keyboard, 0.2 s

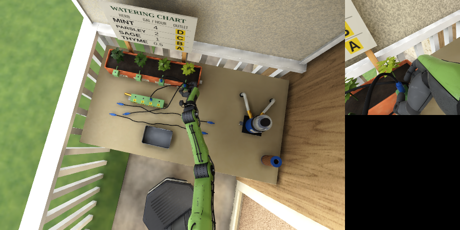R 61 1112 348, -49 58 65, 80 1 60, 17, tips 17 25 106, 17 72 108, 6 43 75, -10 41 66. Base. Camera 1234, -1 99 16, 100 1 0

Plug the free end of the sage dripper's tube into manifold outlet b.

> d8 r13 s12 i1 e1 x1 index 0 -2 -1
